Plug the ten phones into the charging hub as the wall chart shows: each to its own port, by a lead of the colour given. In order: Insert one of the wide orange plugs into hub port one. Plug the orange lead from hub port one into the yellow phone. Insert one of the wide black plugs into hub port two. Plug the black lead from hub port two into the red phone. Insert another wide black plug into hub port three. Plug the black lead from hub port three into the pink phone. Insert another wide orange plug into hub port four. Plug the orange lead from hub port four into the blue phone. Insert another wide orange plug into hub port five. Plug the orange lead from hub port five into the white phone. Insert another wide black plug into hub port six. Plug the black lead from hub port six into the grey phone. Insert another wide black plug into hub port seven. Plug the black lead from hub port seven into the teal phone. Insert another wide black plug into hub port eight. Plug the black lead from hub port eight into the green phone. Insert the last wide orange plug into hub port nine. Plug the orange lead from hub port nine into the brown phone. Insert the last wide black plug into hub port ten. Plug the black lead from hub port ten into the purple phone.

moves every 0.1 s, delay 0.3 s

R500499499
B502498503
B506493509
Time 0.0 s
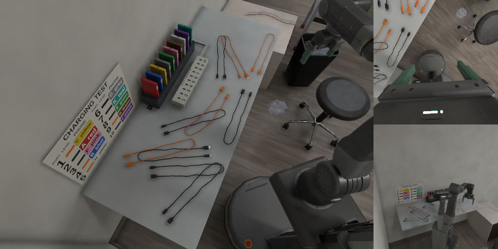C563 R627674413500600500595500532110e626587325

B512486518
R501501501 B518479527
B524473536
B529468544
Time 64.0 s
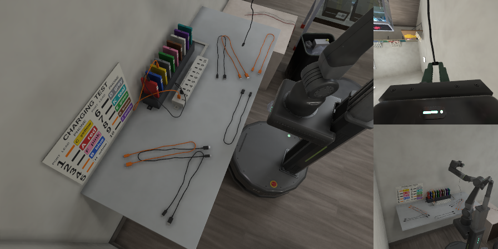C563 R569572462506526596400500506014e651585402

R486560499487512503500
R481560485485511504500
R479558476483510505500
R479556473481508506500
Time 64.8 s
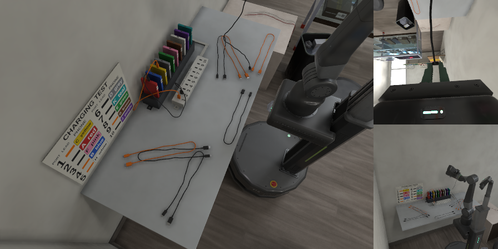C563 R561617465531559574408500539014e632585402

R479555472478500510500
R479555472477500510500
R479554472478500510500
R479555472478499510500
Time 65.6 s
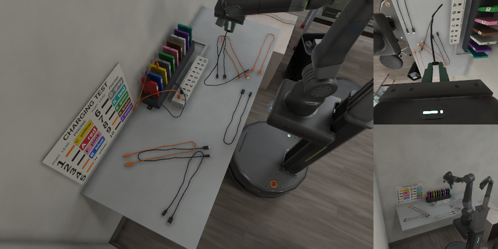C563 R542667440510597521409500541014e622586403

R479555473481500509500
R479554473481499509500
R478554473482499508500
R479554474484500508500
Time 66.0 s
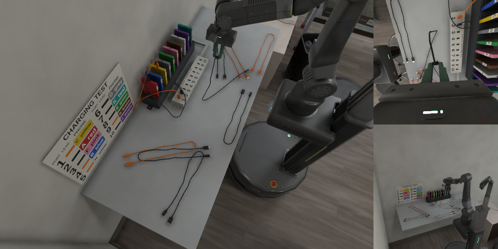C563 R532692428496599490409500542014e612588405

R478551481486500507500
R477545491488500506500
R475535501491500505500
R476525508494500504500
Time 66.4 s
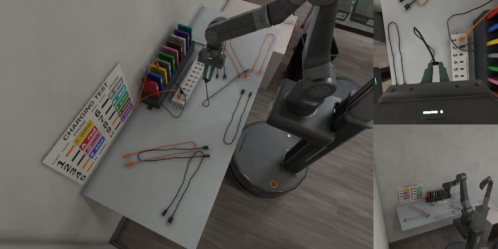C563 R522716416485593465409501541014e594594410

R478515511
R480508510
R486503507
R492501505
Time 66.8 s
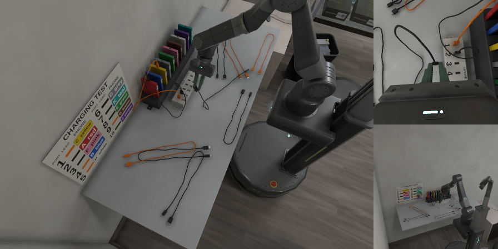C563 R511730417480586454409501542014e577605417

R496500503
hold
R501499500
hold
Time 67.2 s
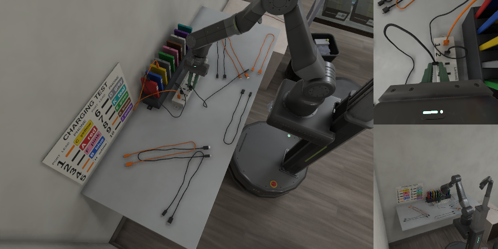C563 R505732420479587454409500541014e572609419

hold
hold
R501499499
R502499498
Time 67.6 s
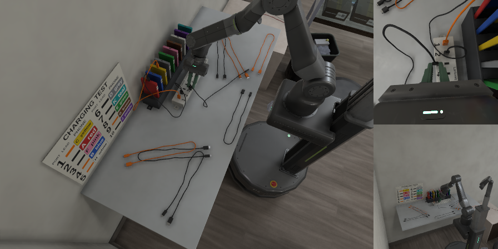C563 R505732420479587454409500541014e571609419

hold
hold
hold
hold
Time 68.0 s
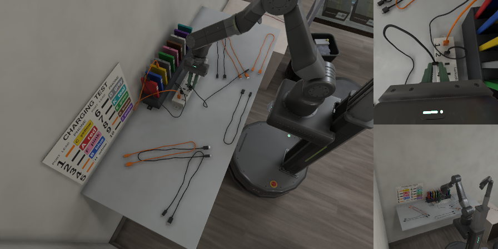C563 R505732420479587454409500541014e571609419

hold
hold
hold
hold
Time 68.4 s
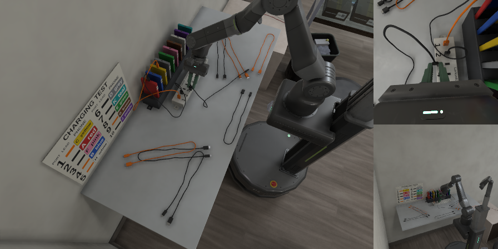C563 R505732420479587454409500541014e571609419

R500500501
R495499503
R489499505499500501500
R487499506
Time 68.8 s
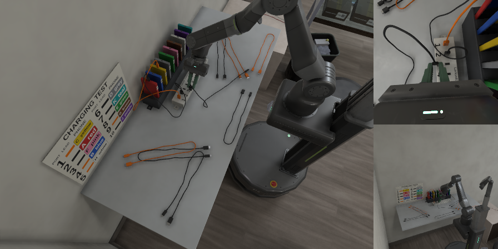C563 R505732420479587454409500541014e571609419

R488500507
R491500505
R494500503
R497501502
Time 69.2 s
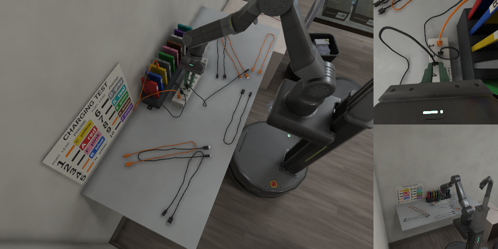C563 R500732422479586454409500541014e569611420

R499502501
R500503501
R501504500
R501506500
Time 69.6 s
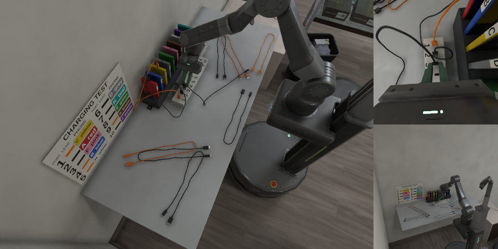C563 R498733423479586454409500541014e567613421

R501508500
R501509500
R501510500
R501509500
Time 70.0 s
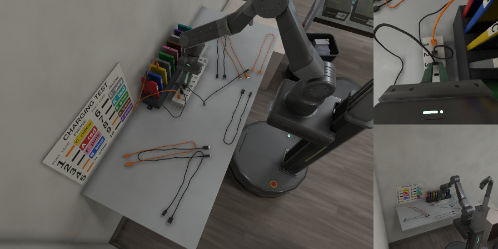C563 R498734424478586453409499541014e566614422

hold
R501502500
R501499500
R501498500
hold
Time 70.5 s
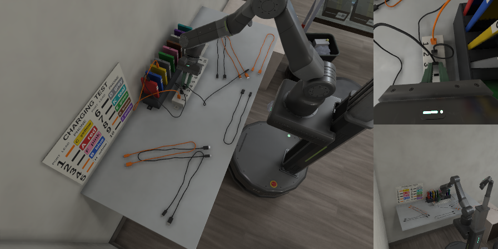C563 R498736424478585453409499541014e565615422

hold
R501498500500500500510
R501498500500500500509
hold
hold
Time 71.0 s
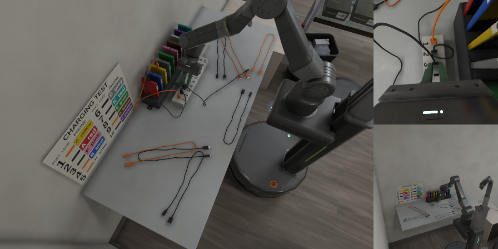C563 R498736423479586454409500541014e566615422

hold
hold
R502496502
R503490505
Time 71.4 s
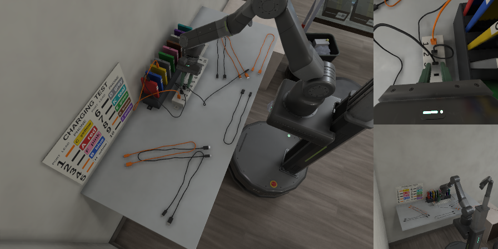C563 R498735424479586454409500541023e566614422

R505480510501500499500
R507468516505500498500
R514462520511500495500
R524464522519501491500
R535476521525506488500
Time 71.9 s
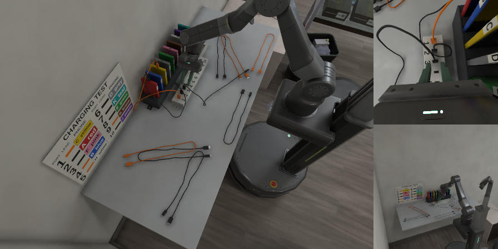C563 R499731426479586454409500541023e568612422

R547493518528512485500
R552505516529517483508
R552509514528519481500
R552510514527519479500
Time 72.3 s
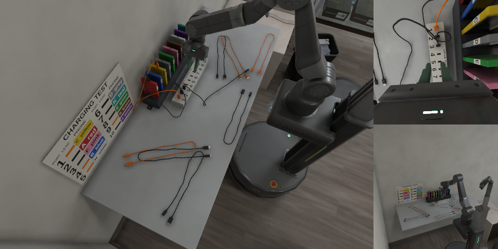C563 R509717435490597479411500545023e581602416

R553510514527518476500
R556511515526514474500
R560511516525508473500
R562511517523504474500
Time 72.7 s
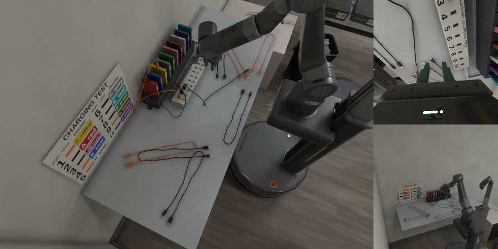C563 R531719441518597518427501568031e583599408

R562511517520501476500
R556513516515500482500
R545517514509500489500
R531518511504500495500
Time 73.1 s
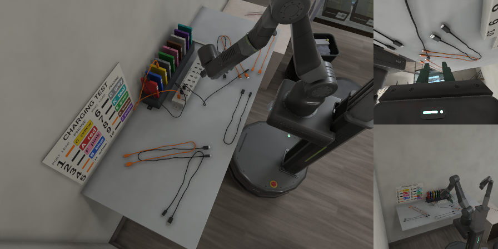C563 R556724448556570545438500578031e572607405

R518517508
R509513505
R505509503500500500500
R503504501
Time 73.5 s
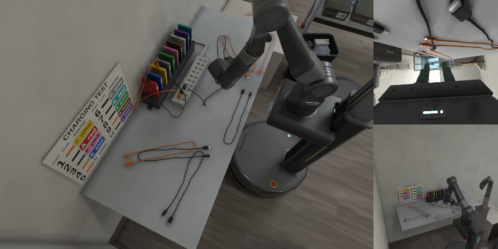C563 R576731454567551554437500578031e562615408

R502501500
hold
R501500500
hold
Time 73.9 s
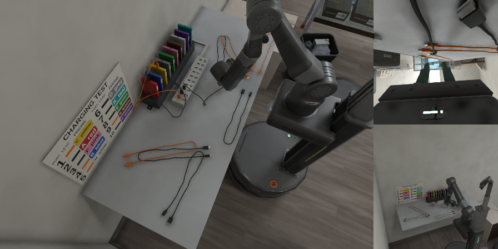C563 R578735456567550554437500578031e559618409

R502502501500500500489
R504505502500499500500
R505508503500497500500
R506511504500496500500
R507513505
R506512505
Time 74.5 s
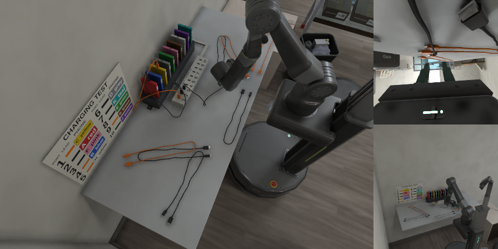C563 R579737456567550554437500578031e558619410

R505509503
R504505502
R503503501
hold
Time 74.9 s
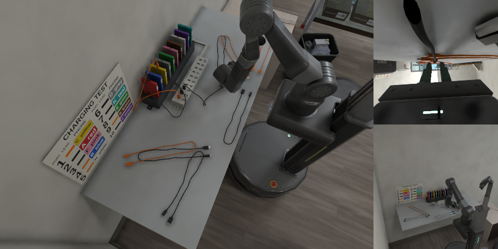C563 R581742458565550557434500576020e555624412

hold
R500499500500500500479
hold
hold
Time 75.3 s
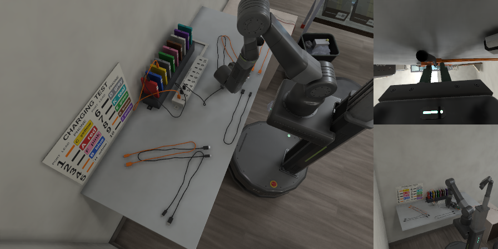C563 R582744459565550557434500576020e554625412

hold
hold
hold
hold
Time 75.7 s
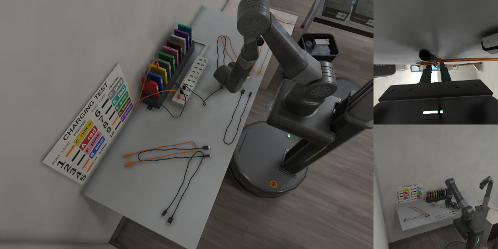C563 R582744459565550557434500576016e554625412

hold
R500493499
R498485498500500501500
R493473496498501503500
R486464495495503506500
R470463495491504510500
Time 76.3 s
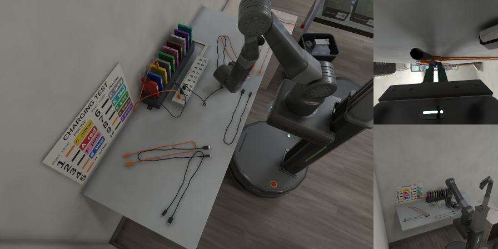C563 R581742458565550557434500575009e555624412

R454466495488505514500
R446469494486507518500
R445470494485508520500
R445469495485508522500
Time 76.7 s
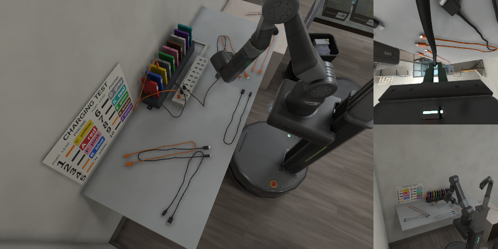C563 R571727456561563548438500578009e569610410

R444469495485508524500
R445470494485509526500
R445470494485509527500
R444469495486509527500
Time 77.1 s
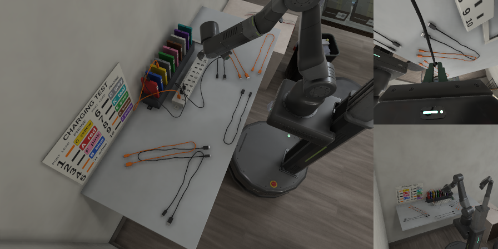C563 R546714454540588525448500585009e582600412

R444469494487509527500
R445470494489508526500
R446472495490508525500
R449483498491507523500
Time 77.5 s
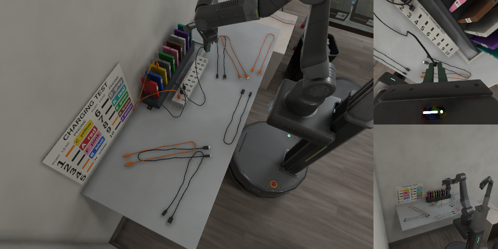C563 R521700452503600502460500592009e590596414

R454497502493506520500
R464511506496505514500
R473518509498503508500
R479516510499501504500
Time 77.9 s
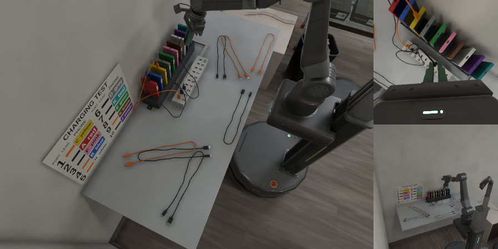C563 R497690451468594490470500595009e591596416

R482509509
R487503506
R493502503
R498501501
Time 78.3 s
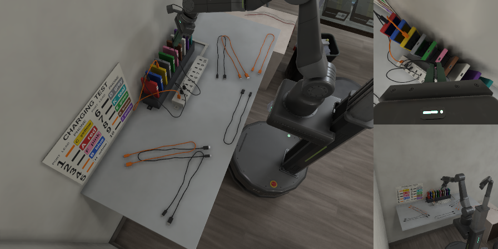C563 R485696455457590488473500596005e583601420

hold
R501499500
hold
hold
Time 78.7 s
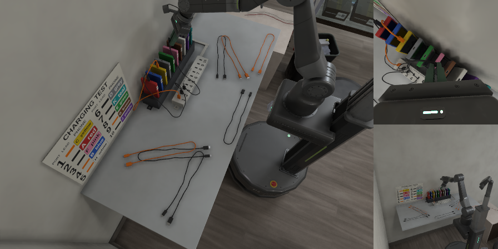C563 R482697457457590488473500596005e580603422

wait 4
R501492500
R502484499499502500500
R507475497500509500500
R513471493500516500500
R524479488500524500500
R530496485500529500500
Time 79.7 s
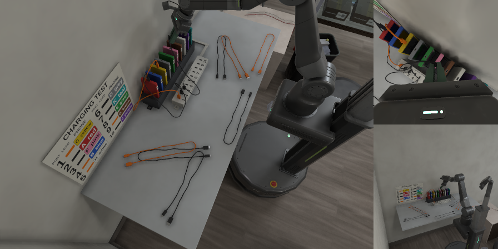C563 R482693457457590489476501597005e581603421

R521509489500529500500
R506517496500528500500
R491521503500522500500
R482519508500515500500
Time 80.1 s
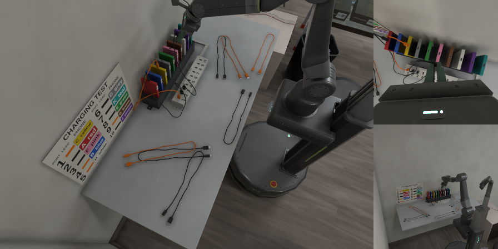C563 R492687451456589506514500599005e593595413

R479513510
R481506509500502500500
R487502506
R493500504
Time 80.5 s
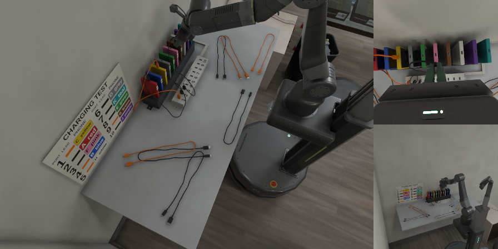C563 R487695453460590518542500591005e587598411

R497499502
hold
hold
hold
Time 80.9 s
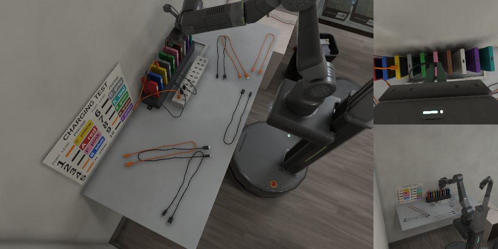C563 R481697456460590518542500591005e581601413

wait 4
R501503500
R501506500
hold
R502501500
R502500500500500501500
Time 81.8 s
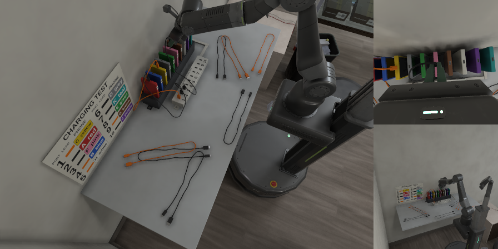C563 R481698456460590518542500591005e580602413

R501500500
R501500500
R501502500
R501503500
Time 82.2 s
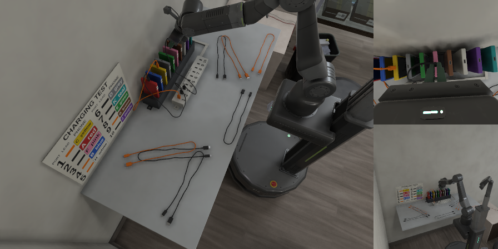C563 R481699456459590518542500591005e580602413

R501504500
R501505500
R501507499
R501510499
